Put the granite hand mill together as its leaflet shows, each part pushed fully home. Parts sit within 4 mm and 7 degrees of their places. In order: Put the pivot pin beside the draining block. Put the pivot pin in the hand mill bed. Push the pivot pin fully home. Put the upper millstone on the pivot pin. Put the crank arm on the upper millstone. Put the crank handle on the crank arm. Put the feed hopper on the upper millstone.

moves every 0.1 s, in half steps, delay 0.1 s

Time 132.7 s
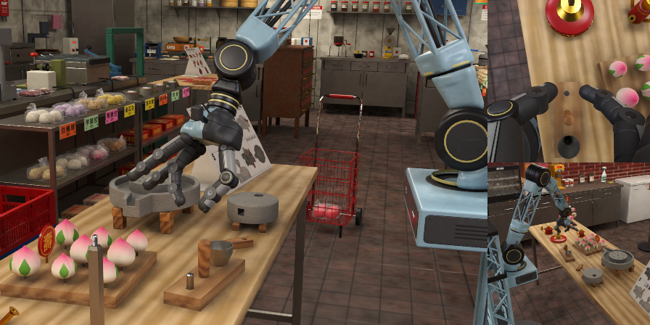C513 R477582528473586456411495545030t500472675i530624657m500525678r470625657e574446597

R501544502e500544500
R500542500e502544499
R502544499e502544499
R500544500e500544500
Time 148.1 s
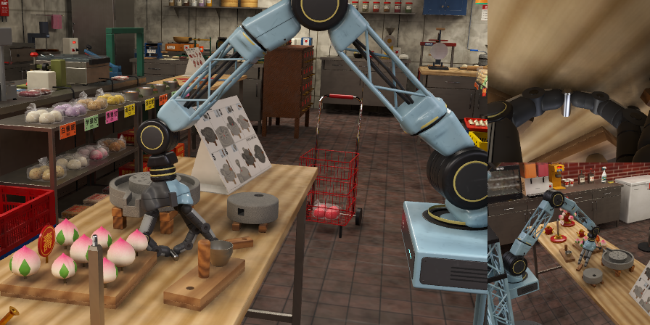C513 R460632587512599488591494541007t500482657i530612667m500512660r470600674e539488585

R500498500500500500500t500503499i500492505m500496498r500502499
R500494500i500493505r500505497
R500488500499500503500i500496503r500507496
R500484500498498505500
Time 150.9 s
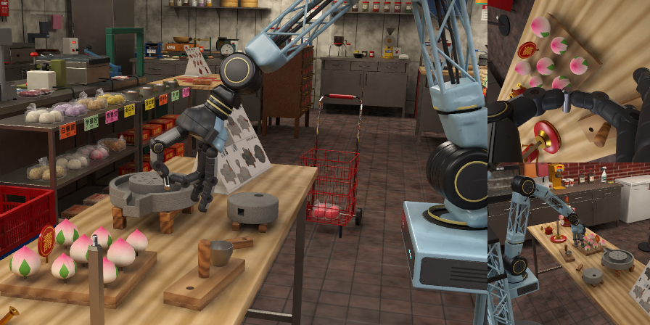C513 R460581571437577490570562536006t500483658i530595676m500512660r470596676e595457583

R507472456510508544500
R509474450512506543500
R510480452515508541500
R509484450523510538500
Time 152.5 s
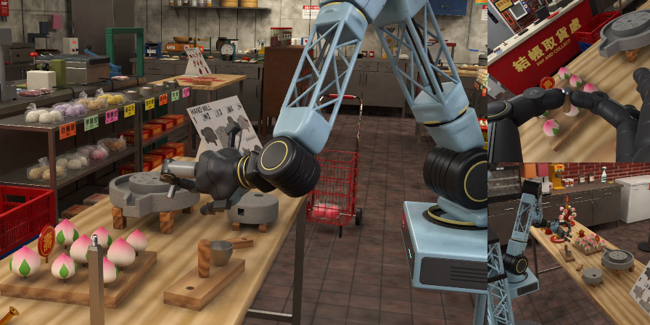C513 R470578540430527566571541557006t500483658i530595676m500512660r470596676e561474561

R510536467519534479500e411572464
R512544467518532475500e409580469
R513558469517526473500e408586474
R515572470515522474500e411590475
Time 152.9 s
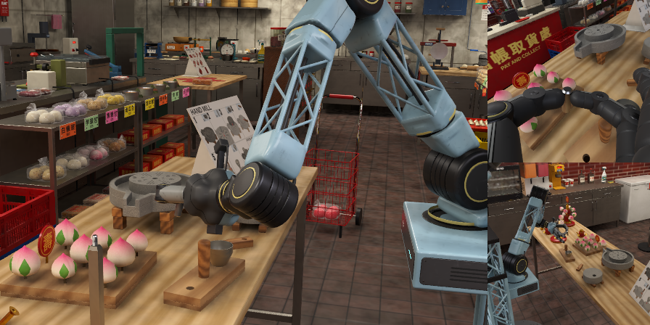C513 R473586534451528583587520544006t500483658i530595676m500512660r470596676e543489554

R515586474513512479500e425586471
R513592479511502485500e437580474
R510588487508498488500e448572481
R507582491506498489500e450572489
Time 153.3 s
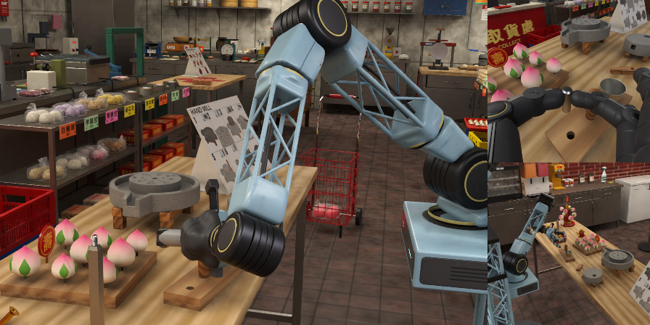C513 R477604530459526587591505541006t500483658i530595676m500512660r470596676e530505549

R502566495505498491500e460560493
R502546499504500494500e474542494
R501522502
R500508500
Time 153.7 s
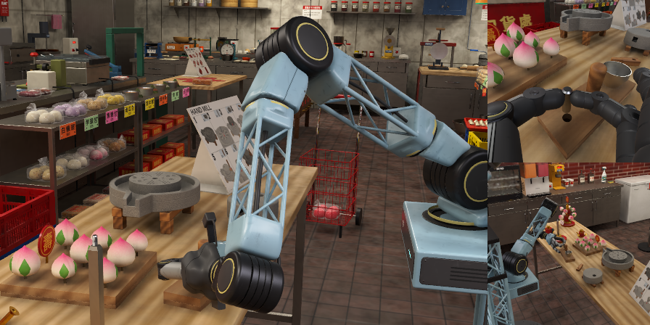C513 R477614529460525588591500541006t500483658i530595676m500512660r470596676e524514548

hold
hold
hold
R501502502
R503508501
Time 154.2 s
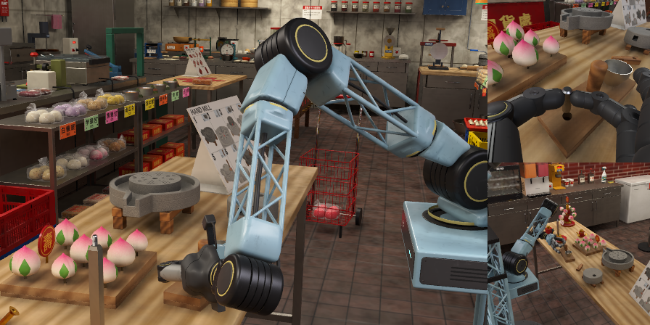C513 R477615529460525588591500541006t500483658i530595676m500512660r470596676e524515548

R503512501
R504512498
R502510499
R502508499
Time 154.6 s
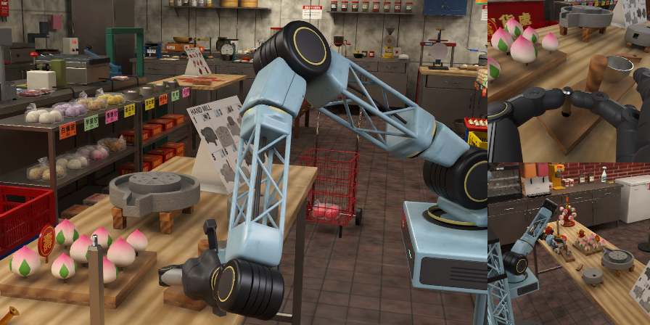C513 R478617529460525588591500541006t500483658i530595676m500512660r470596676e523516547

R501506502
R501506502
R501506502
R500506500
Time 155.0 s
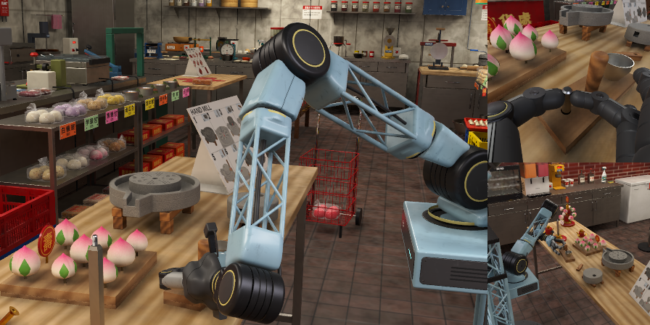C513 R478618529460525588591500541006t500483658i530595676m500512660r470596676e523517547

R500506500
R500506500
R500506500
R500506500
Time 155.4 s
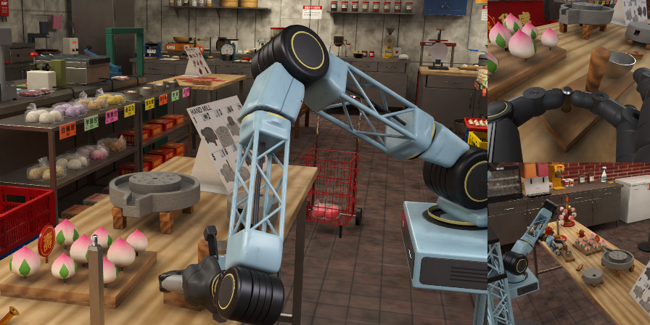C513 R478620529460525588591500541006t500483658i530595676m500512660r470596676e522518547

R500506500
R500506500
R500506500
R501506502
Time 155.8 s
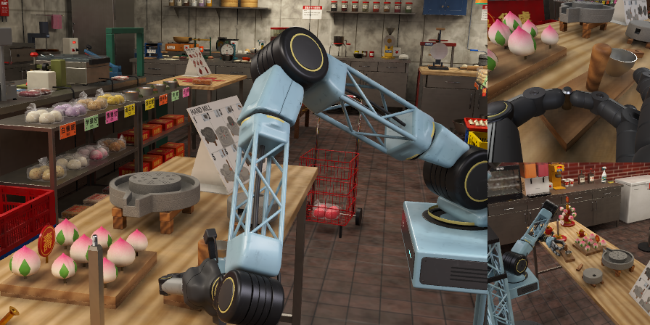C513 R478621529460525588591500541006t500483658i530595676m500512660r470596676e522519546

R501504502
R500502500
hold
hold
Ri500499500m500492496r500499500
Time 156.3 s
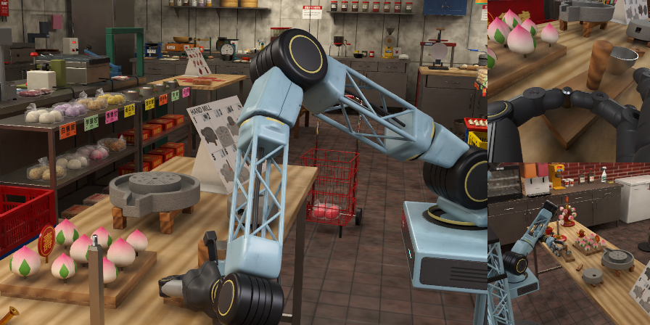C513 R478622529460525588591500541006t500483658i530595676m500512660r470596676e521520546

R501500502501500502500t500502499m500496498
Rt500499500i500501500m500500501r500501500
Ri500501500m500501500r500501500
Rt500499500
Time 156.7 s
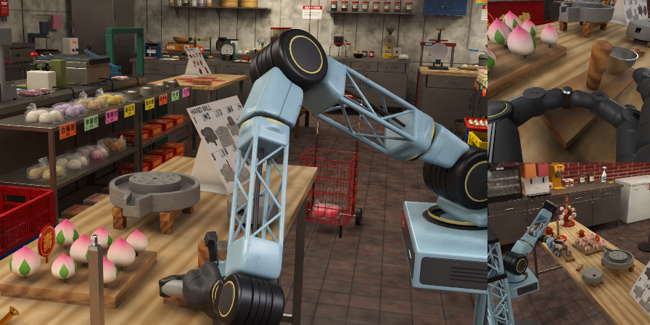C513 R478622529460525588591501541007t500482658i530596676m500512660r470596676e522520546

R500496500t500498500m500502500
R500486500t500497500m500503500
R500472500t500494500i500507497m500507500r500507497
R502456499t500492500i500517491m500510500r500516491
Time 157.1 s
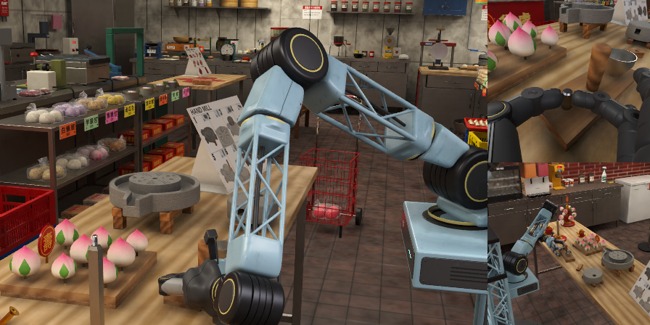C513 R478619529460525588591501541013t500479658i530597676m500516660r470598675e522518546

R503444497t500491501i500521487m500511500r500516490
R505438491t500494500i500516488r500513491
R504442490t500497500i500510492r500513490e518466512
R505456491500500500500i500509492r500511491
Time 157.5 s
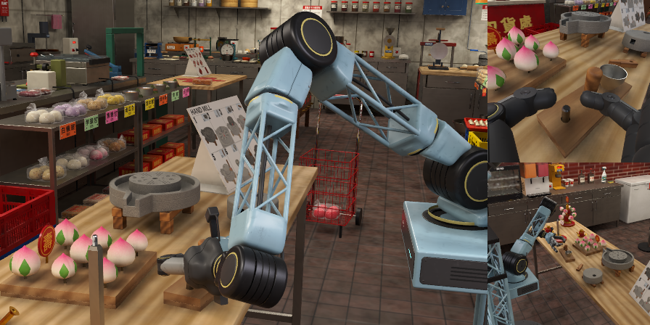C513 R478609528460525588591501541031t500472658i530615665m500526660r470614665e526512548

R502472495i500508493r500508493
R501486497i500508493
Ri500505496r500502498
Ri500505496
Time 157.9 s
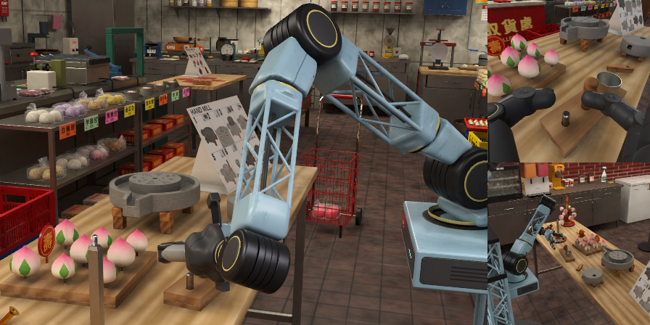C513 R479604527460525588591501541032t500471658i530623659m500527660r470624657e528508549

hold
Ri500501499
Rt500493508m500507507
Rt500476517i500502498m500527517
Rt500455519m500549518
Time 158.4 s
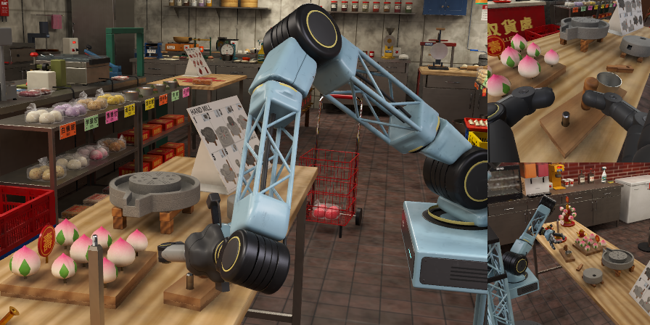C513 R479604527460525588591501541050t500463666i530623658m500536669r470624657e528508549

Rt500447510m500553509
Rt500464503
Rt500481499m500517498
Rt500490498m500505499
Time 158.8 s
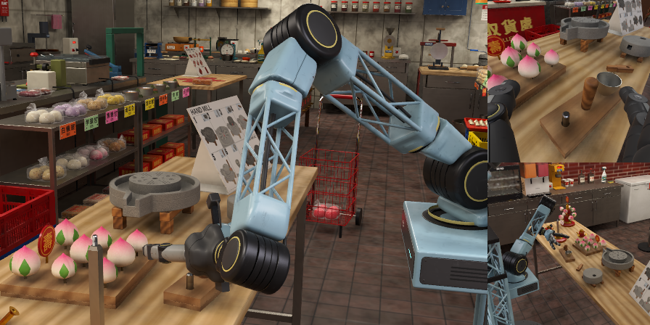C513 R479604527460525588591501541152t500413678i530623659m500589679r470624657e528508549

hold
R500496500t500498499i500502498m500498500
R500482500496494502500t500504499m500495500
R501466502494488502500t500508499m500492499e533454510
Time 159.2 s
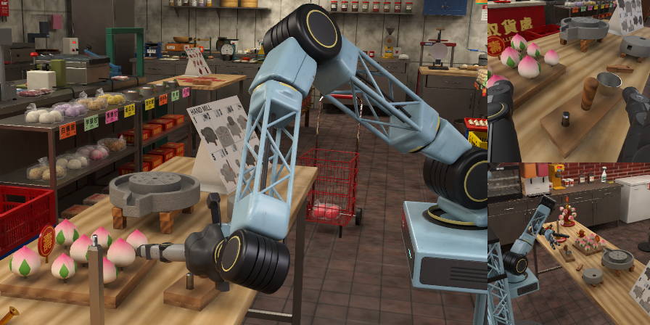C513 R478603526458525587590501543152t500410677i530623659m500588679r470624657e529507549

R501454502491478504500t500509499m500491499e553430517
R498454501488470503500t500510499m500490499e565418525
R496458502486462502500t500509500m500490500
R497462503485454500500t500508500m500490500
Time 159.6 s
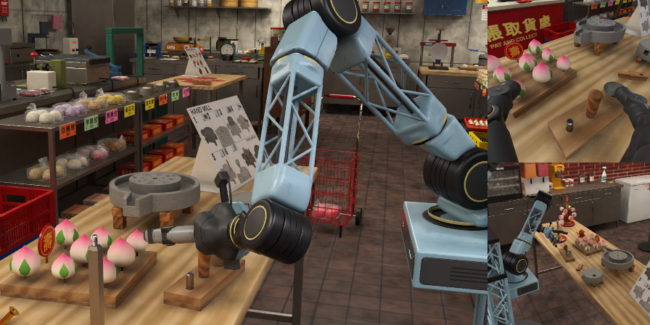C513 R478594526442530575580507559129t500422676i530622659m500575678r470624657e540492554

R495466504486450497500t500506500m500490500
R495470504490448496500t500506499m500489500
R495474504491448495500t500507499m500489500
R495478504493448494500t500508499m500489500
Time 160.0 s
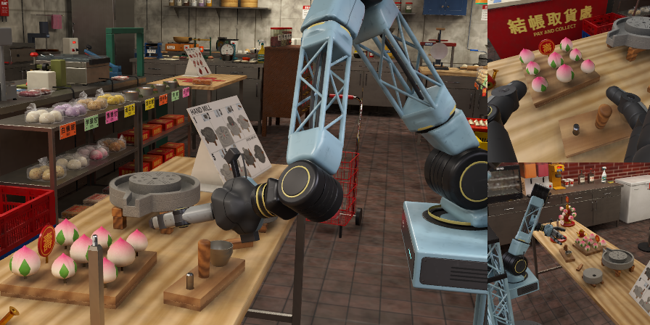C513 R476588526420536547554511583108t500430676i530622659m500561678r470624657e555477568

R496480506497448493500t500508500m500489500
R496484506501448491500t500508500m500489500
R496486506504448490500t500509500m500488500
R496488506506448489500t500509500m500488500
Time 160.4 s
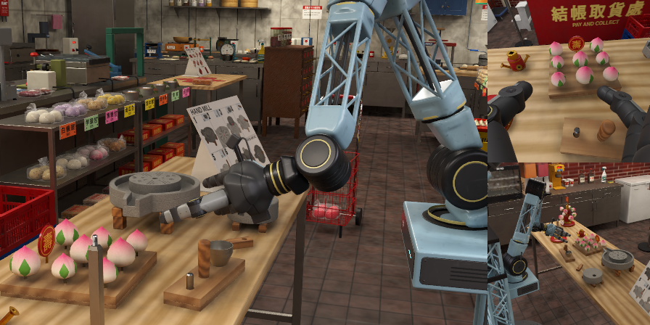C513 R474585527410541516522509597086t500439676i530622659m500548678r470624657e571466579

R496490506510448487500t500509500m500488500
R497492508513450486500t500509500m500489500
R497494508517452484500t500509500m500489500
R497498508519452483500t500510500m500489500
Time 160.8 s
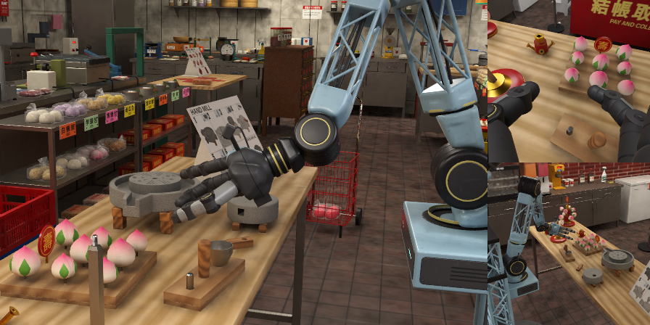C513 R474583527413549490487499599062t500449676i530622659m500534678r470624657e586460586

R497500508519454483500t500511500m500495500
R499500509521456483500t500512500m500495500
R499502507523456482500t500512500
R499504507523456482500t500512500
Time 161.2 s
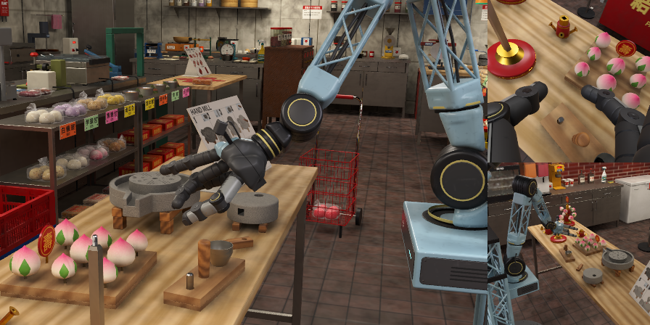C513 R474584528426561472456487589042t500461676i530622659m500527678r470624657e594458589

R499510509522456480500t500504500
R502512510519456479500t500507498i500501499m500488496r500498502
R503516507519454477500t500502500i500502498m500499500r500501500e460518560
R503522507516454476500t500504500m500502501e451522558
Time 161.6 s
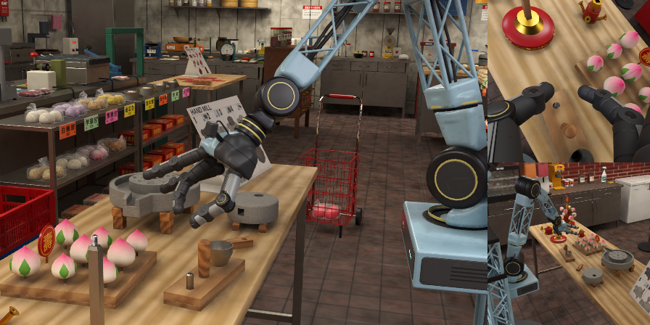C513 R476587529446576463429483568028t500469675i530621660m500520676r470624657e590460599

R502530504512458477500t500500501i500503497m500503501
R500538506508464477500t500508498i500501499m500489496r500496503
R502538504503474481500t500501500i500504497m500502500r500499501
R501536502500486485500t500501500i500505496
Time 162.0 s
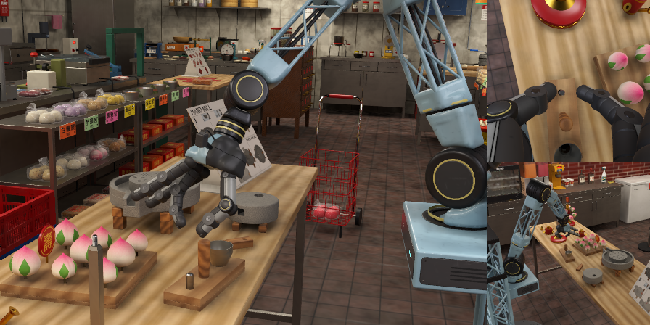C513 R477594530469585457412491547022t500473675i530621660m500518676r470623658e577466608

R503524501499494492500t500499501i500504496
R500510500m500503501
hold
Ri500504496
